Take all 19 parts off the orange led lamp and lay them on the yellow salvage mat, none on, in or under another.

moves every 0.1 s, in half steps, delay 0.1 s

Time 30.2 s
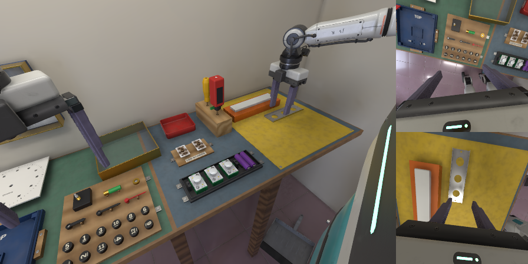C538 R575604403500600501545501411062e634521359 L444561292500600500566500575128e436499218

R423500419
R424500420498500501494
R426500419
R426500419500500500494e453500527
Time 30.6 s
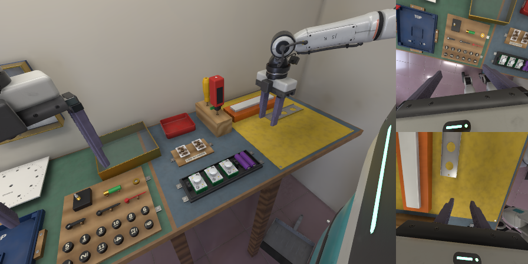C538 R558604385500600501545501411050e628523363 L444561292500600500566500575128e436499218

R426500419
R424500420498500501494 L500500500
R426502419
R426500419
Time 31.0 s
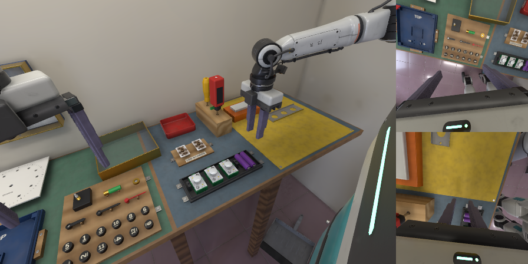C538 R540604365500600500545500411038e614524369 L444561292500600500566500575128e436499218

R426500419
R427500423
R433500429e412502508
R451500447
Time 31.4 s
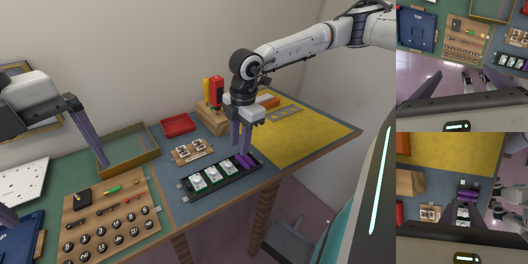C538 R525604350500600500545500411038e594526373 L444561292500600500566500575128e436499218

R470500469
R485500485
hold
hold
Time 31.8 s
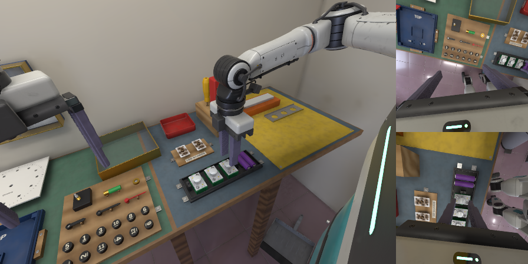C538 R520604344500600500545500411038e588526373 L445561292500600500566500575128e436499218

hold
R500514500
R500530500
R498536501
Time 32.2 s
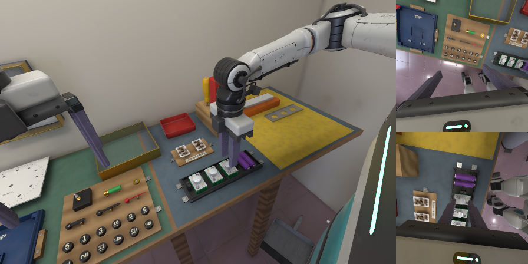C538 R519608344500600500545500411038e588527373 L444561292500600500566500575128e436499218

R497532499
R499518498
hold
R501500502
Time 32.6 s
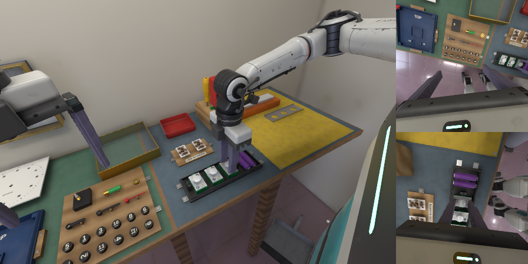C538 R519612344500600500545500411038e587529372 L444561292500600500566500575128e436499218

R501500502500500500470
hold
hold
R500500500
hold
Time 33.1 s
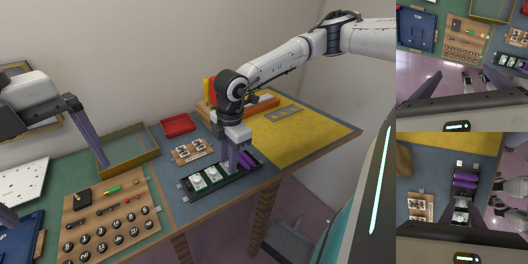C538 R519612344500600500545500411023e588529372 L444561292500600500566500575128e436499218

hold
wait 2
R500484500
R504466503
R520462525
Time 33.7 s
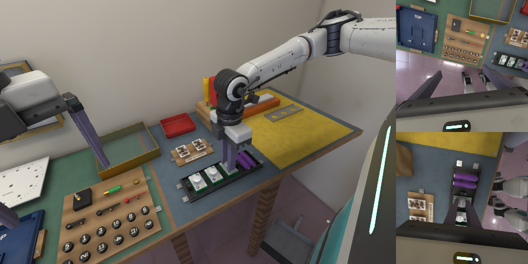C538 R520608344499600500545500411023e588528372 L444561292500600500566500575128e436499218

R541470551
R556490572
R565508581
R568514586
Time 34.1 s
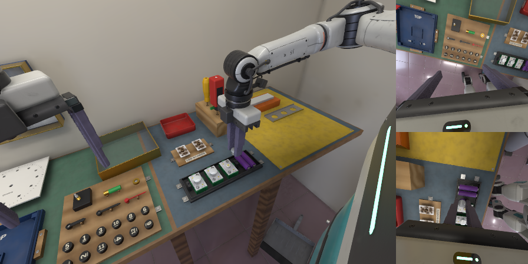C538 R529605356499600500545500411023e605525371 L445561292500600500566500575128e436499218

R568514586
R567514584
R562512578
R546508557e530492489
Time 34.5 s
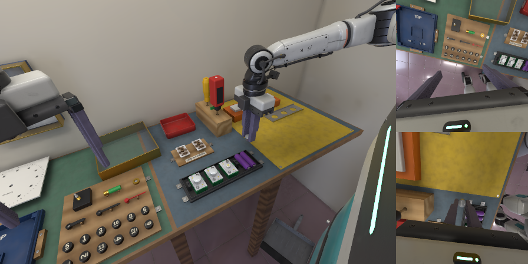C538 R544608375500600499545500411023e619525367 L445561292500600500566500575128e436499218

R528506535e515490494
R514502518
hold
hold
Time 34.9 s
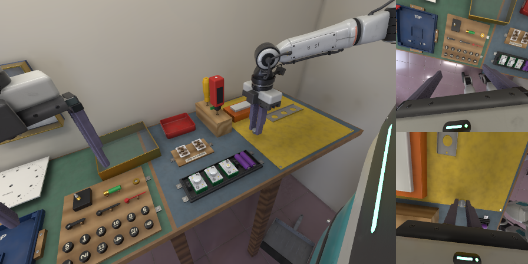C538 R550609381500600500545500411023e621523366 L444561292500600500566500575128e436499218

hold
hold
R499516498
R500530500
R500534500
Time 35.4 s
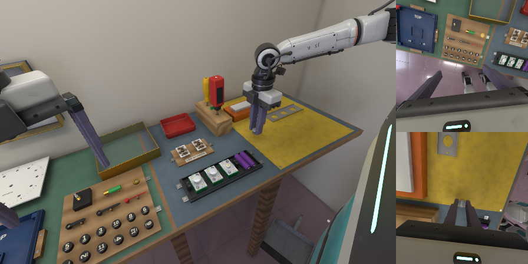C538 R550611381500600500545500411023e621524367 L444561292500600500566500575128e436499218

R500530500500502500515
R500518500
hold
R500502500
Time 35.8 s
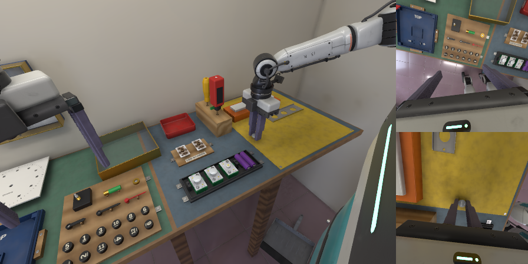C538 R550616381500600500544500410029e620525367 L444561292500600500566500575128e436499218

hold
R500500500
hold
hold
R500484500
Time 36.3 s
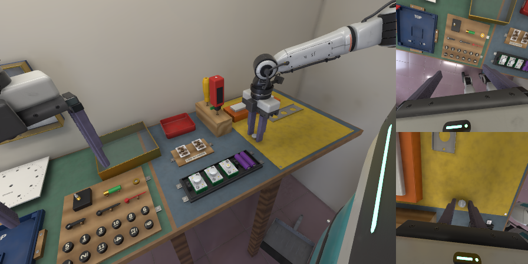C538 R550616381500600500544500410038e620525367 L444561292500600500566500575128e436499218

R497468499
R487452489
R475444475
R457458453
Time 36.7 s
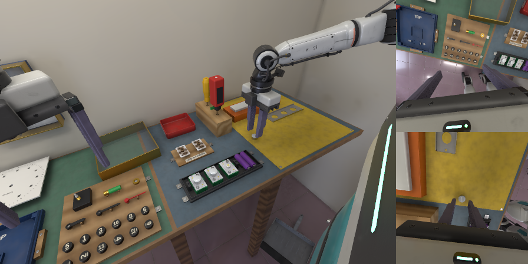C538 R546605377500600500544500410038e620523367 L445561292500600500566500575128e436499218

R439480437
R431494430
R430500428e426502519
R432500427
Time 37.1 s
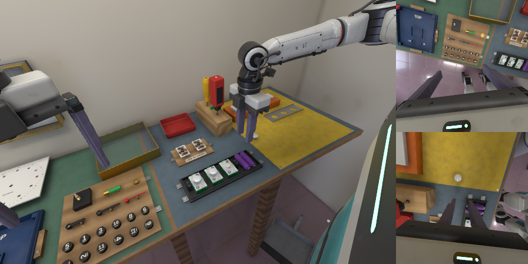C538 R532604364500600500544500410038e606524371 L444561292500600500566500575128e436499218

R430500428
R430500428
R431500430
R436500434
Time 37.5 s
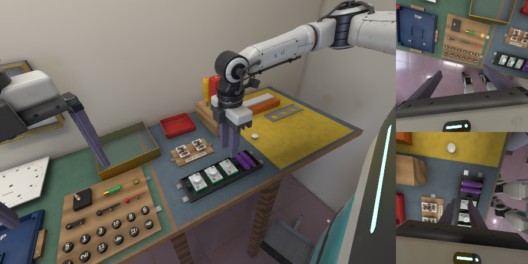C538 R517604348500600500544500410038e587526373 L444561292500600500566500575128e436499218

R441500441
R456500455
R474500473e465496494
R489500488
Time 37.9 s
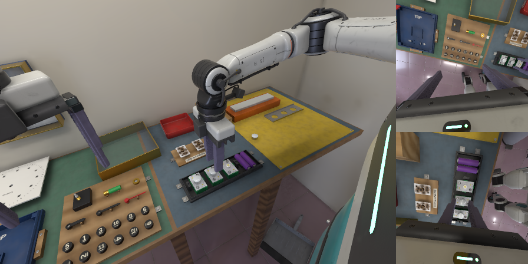C538 R507604338500600500544500410038e574527371 L444561292500600500566500575128e436499218

hold
hold
hold
R500516500
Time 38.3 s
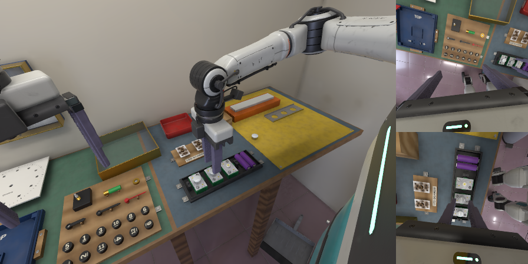C538 R507604338500600500544500410038e574527371 L444561292500600500566500575128e436499218

R500530500
R501536502
R500532500
R500518500
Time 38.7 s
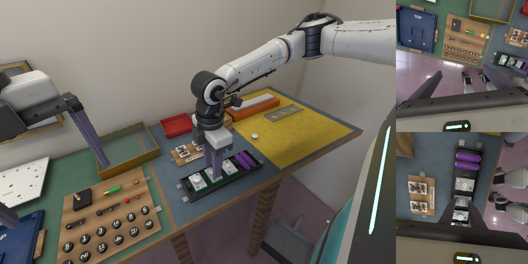C538 R507611338500600500544500410038e573530370 L444561292500600500566500575128e436499218

R500506500
hold
R500500500500500500471
hold
R500500500
hold
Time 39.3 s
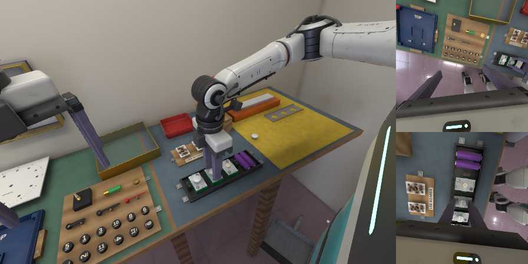C538 R507612338500600500544500410032e573530370 L444561292500600500566500575128e436499218

hold
hold
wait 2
R500484500
R503466505
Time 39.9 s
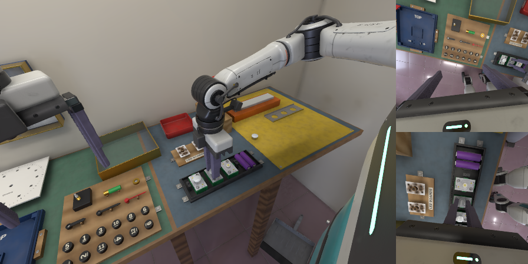C538 R507611338500600500544500410023e574530370 L444561292500600500566500575128e436499218

R523460522
R545468542
R563486559
R573500570
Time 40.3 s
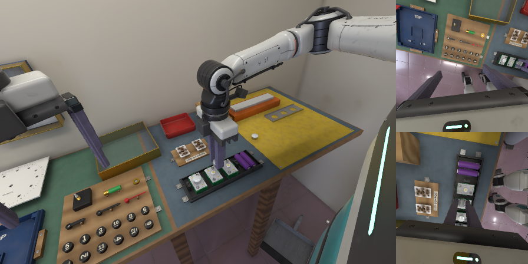C538 R516604346499600500544500410023e586526373 L444561292500600500566500575128e436499218

R580508573
R580510573
R577510572
R578510574e579488483
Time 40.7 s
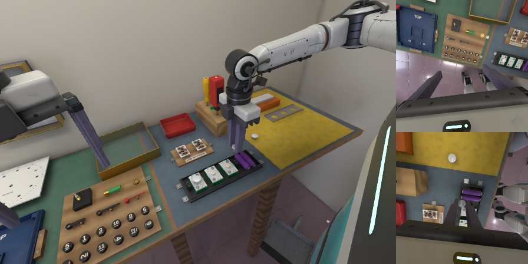C538 R531606360499600500544500410023e607525371 L445561292500600500566500575128e436499218

R578510574e573488479
R577508572e567488478
R573508570e562492476
R569508565
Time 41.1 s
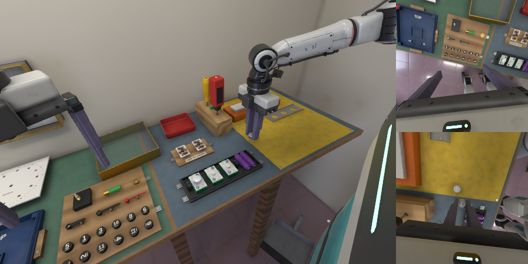C538 R550608378499600500544500410023e623523366 L445561292500600500566500575128e436499218

R550506548
R529504530
R514502513
hold
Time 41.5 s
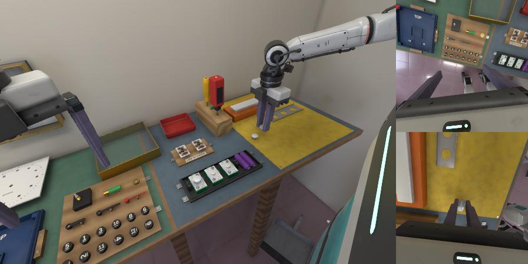C538 R558609385500600500544500410023e628523363 L444561292500600500566500575128e436499218

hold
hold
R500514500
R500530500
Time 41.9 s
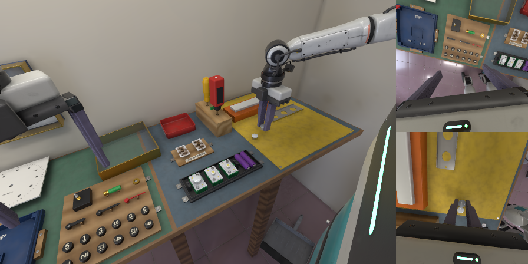C538 R558610386500600500544500410023e627523363 L444561292500600500566500575128e436499218

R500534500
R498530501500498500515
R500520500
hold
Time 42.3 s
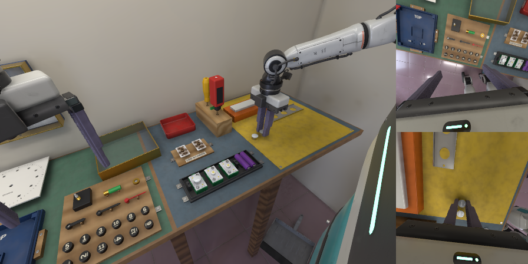C538 R558616386500600500545500411023e626524364 L444561292500600500566500575128e436499218

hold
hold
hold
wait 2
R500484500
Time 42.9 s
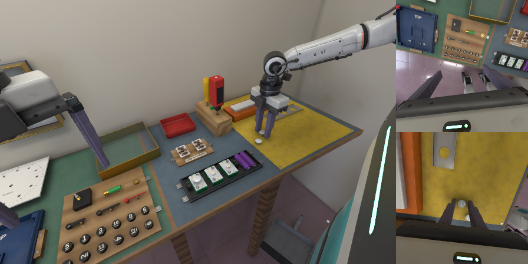C538 R558616386500600500545500411038e626524364 L444561292500600500566500575128e436499218

R496466497
R484450486
R464442471
R442458449
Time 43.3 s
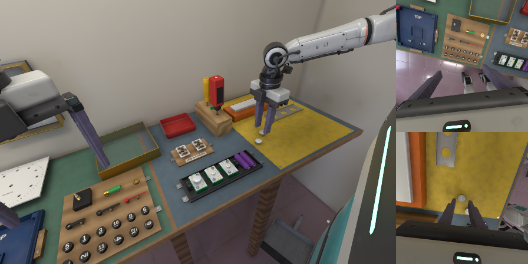C538 R554606382500600500545500411038e626523364 L445561292500600500566500575128e436499218

R422482435
R416496427e425502529
R415500425
R416500427
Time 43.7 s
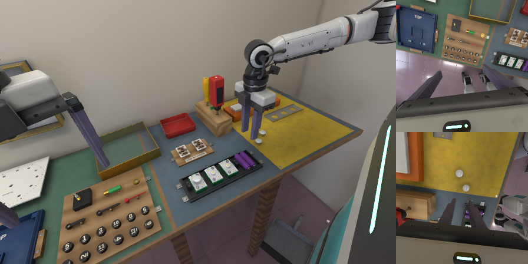C538 R534604365500600500545500411038e610524370 L444561292500600500566500575128e436499218

R416500427
R414500428
R413500426e398502504
R415500425e396500496
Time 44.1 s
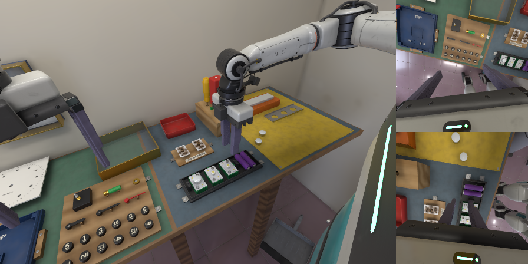C538 R517604351501600500545500411038e588525373 L445561292500600500566500575128e436499218

R417498429e400510487
R418500430e401508480
R424502434e407506474
R442500451
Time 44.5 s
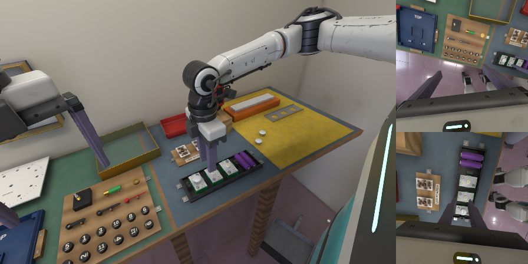C538 R499604335501600500545500411038e566527369 L444561292500600500566500575128e436499218

R464500471
R485500488
hold
hold
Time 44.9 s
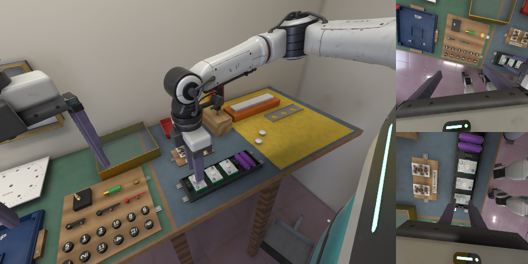C538 R495604331500600500545500411038e560527366 L445561292500600500566500575128e436499218

hold
R500514500
R500530500
R500536500
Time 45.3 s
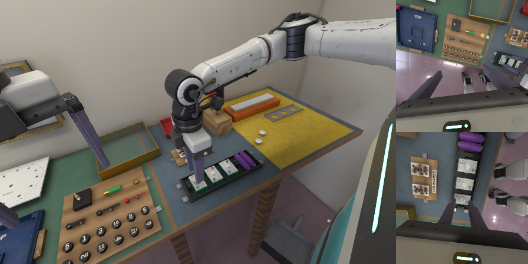C538 R495607331500600500545500411038e561529366 L444561292500600500566500575128e436499218

R500532500
R500518500
R500506500
hold
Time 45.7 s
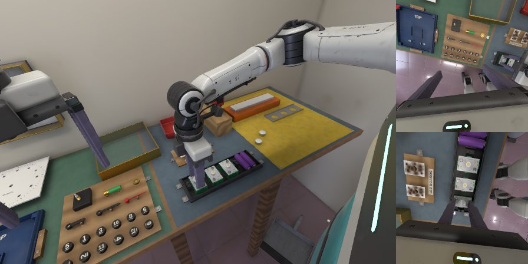C538 R495612331500600500545500411038e560531366 L444561292500600500566500575128e436499218

R500500500500502500471
hold
hold
hold
hold
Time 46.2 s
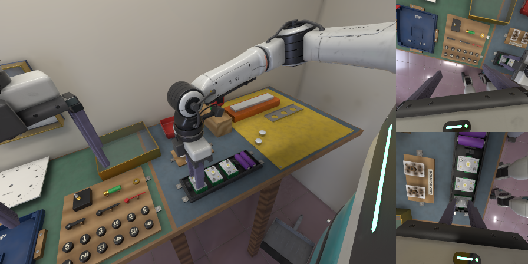C538 R495612331500600500544500410023e560531366 L444561292500600500566500575128e436499218

hold
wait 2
R500484500
R505466504
R524460519
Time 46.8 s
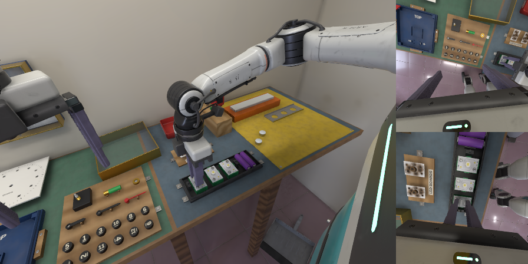C538 R495608332500600500544500410023e561530366 L444561292500600500566500575128e436499218

R546468536
R565484554
R578498563
R583506567
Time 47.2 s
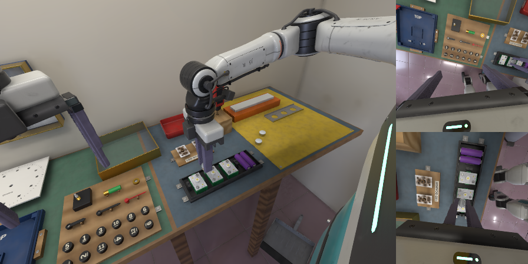C538 R506604341499600500544500410023e578527371 L444561292500600500566500575128e436499218

R583508567
R583508567
R583508567
R581508568
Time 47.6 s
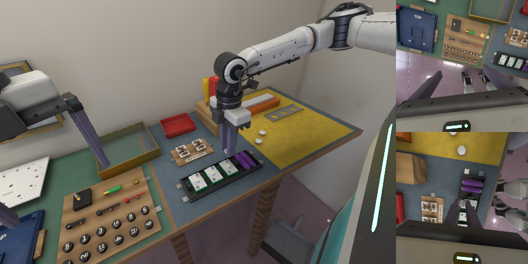C538 R525605356500600499544500410023e600526372 L444561292500600500566500575128e436499218

R581506568
R583506567502500499500
R583508567
R581508568
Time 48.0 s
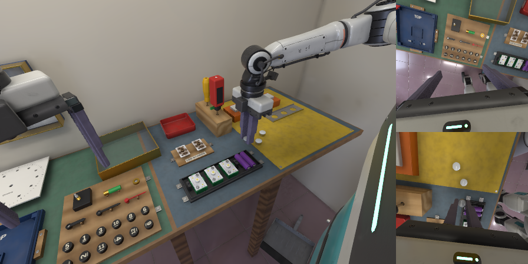C538 R543607370500600500544500410023e619524367 L444561292500600500566500575128e436499218

R580506566
R578506563
R571506557
R552504543
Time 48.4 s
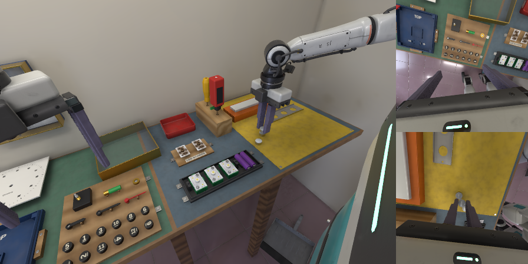C538 R561608385500600500544500410023e631522361 L444561292500600500566500575128e436499218

R532502526
R514502513
hold
R500500500
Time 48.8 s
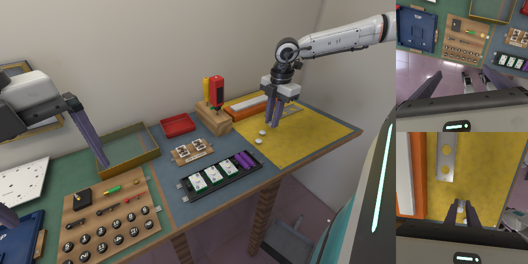C538 R567609390500600500544500410023e633522360 L444561292500600500566500575128e436499218

hold
hold
hold
R500514500
R500528500
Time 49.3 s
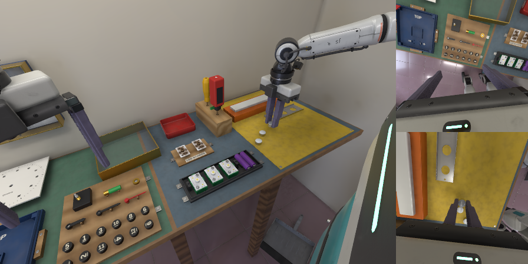C538 R567610390500600500544500410023e633522360 L444561292500600500566500575128e436499218

R500534500
R500532500500500500515
R500520500
hold
